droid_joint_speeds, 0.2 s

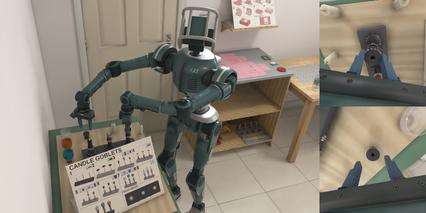R joints 74 43 -82 59 -99 82 -7, 573 -364 943, 0 0 -100, 39 -92 0, 53. L joints 83 -7 -89 64 -97 88 -158, 470 -111 1005, 1 -2 -100, 75 66 -1, 36. Torso joints 485. Base. Camera 1420 933 2115, -63 -54 -56, -67 75 3

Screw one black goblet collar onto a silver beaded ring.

[0.00, -0.01, 0.00, -0.02, 0.00, 0.00, -0.01, 0.52, -0.01, -0.01, 0.01, -0.02, 0.01, 0.00, -0.03, 0.58, 0.000, 0.000, 0.000, 0.00]
